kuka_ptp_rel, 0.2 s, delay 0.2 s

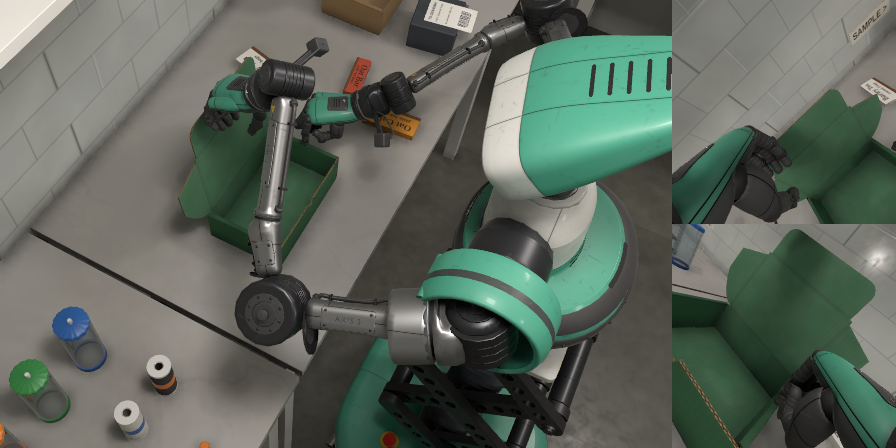R joints 65 68 -86 125 16 -37 65, 483 -138 89, 31 15 -94, 85 40 35, 0, tips 21 44 81, 17 49 125, 6 44 75, -10 40 66, -22 39 60. L joints 77 22 -49 102 45 -103 47, 524 35 310, 1 0 -100, -99 16 -1, 26, tips 15 -27 124, 21 -68 125, 4 -67 125, -12 -68 122, -28 -70 109. Torso joints 284. Base. Camera 70 706 1321, 19 -48 -85, -89 -46 6

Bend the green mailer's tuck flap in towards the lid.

R: PTP_REL {A1 0.02, A2 -0.08, A3 0.00, A4 0.01, A5 0.02, A6 -0.11, A7 -0.02}
R: SET_index({index_x 1.0, index_y -5.5, index_z -1.9})
L: PTP_REL {A1 -0.49, A2 -1.36, A3 -1.03, A4 -5.87, A5 -1.62, A6 4.43, A7 -1.92}
L: GRIP(23.0)
L: SET_thumb({thumb_x -0.1, thumb_y -2.1, thumb_z 0.0})
L: SET_index({index_x 0.0, index_y 3.0, index_z 0.0})
L: SET_middle({middle_x 0.0, middle_y 2.1, middle_z 0.0})
L: SET_ring({ring_x 0.0, ring_y 4.0, ring_z 0.0})
L: SET_little({little_x 0.0, little_y 3.2, little_z 0.0})
